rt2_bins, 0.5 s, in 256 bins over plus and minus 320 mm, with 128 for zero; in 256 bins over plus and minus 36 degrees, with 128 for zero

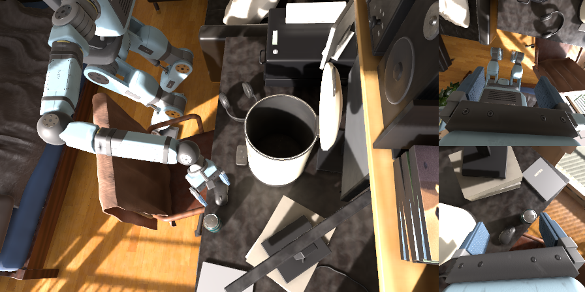R 585 -803 291, 42 -47 -78, -64 -76 12, 94. L 511 0 650, 0 0 -100, 0 -100 0, 94. Camera 754 -1020 1237, -16 37 -92, 99 11 -13

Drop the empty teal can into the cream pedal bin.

0 109 118 87 167 145 82 0 128 128 128 128 128 128 0
